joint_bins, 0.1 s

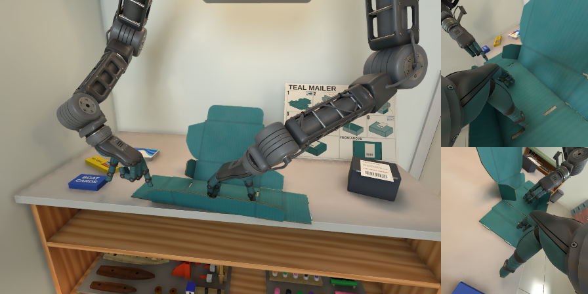R joints -37 29 2 101 61 -73 -100, 158 -317 41, -10 -10 -99, -6 99 -9, 72, tips 15 -12 123, 16 106 124, 6 44 74, -10 41 66. L joints 1 21 -62 87 54 -57 -61, 145 -23 19, -22 4 -97, 26 97 -2, 92, tips 15 7 125, 21 -100 126, 4 -100 125, -13 -100 121. Torso joints 591. Base. Camera 738 14 387, -92 -12 -36, -14 99 2

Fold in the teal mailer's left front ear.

148 129 117 112 128 117 132 191 128 128 128 128 128 128 128 128 128 128 128 128 128 128 128 128 128 128 128 243 128 128 128 128 128 128 128 128 128 128 128 128 128 128 128 128
